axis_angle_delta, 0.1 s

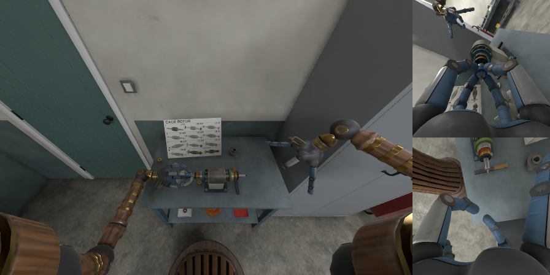R 493 -400 288, 0 42 -91, 54 -76 -35, 19, tips 0 -20 162, 143 0 161, 0 19 163, -146 0 157. L 535 112 116, 0 -100 0, -95 0 -32, 25, tips 0 22 178, 22 0 178, 0 -23 178, -22 0 177. Base. Head 0 46. Camera 115 -2 896, 69 0 -72, 0 -100 0

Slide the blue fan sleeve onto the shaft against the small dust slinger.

right position: 0.0 0.0 0.0; thumb: 0.0 0.0 0.0; index: 0.4 0.0 -0.4; middle: 0.0 0.0 0.0; ring: 0.0 0.0 0.0
left position: 0.0 -1.4 -0.1; rotation: 0.13 -0.39 0.91 0.1; gripper: 1.0; thumb: 0.0 -1.4 -0.8; index: -2.0 0.1 -1.1; middle: 0.1 2.1 -1.2; ring: 1.9 0.1 -1.1
base: 0.0 0.0 0.0
head: -0.1 0.2
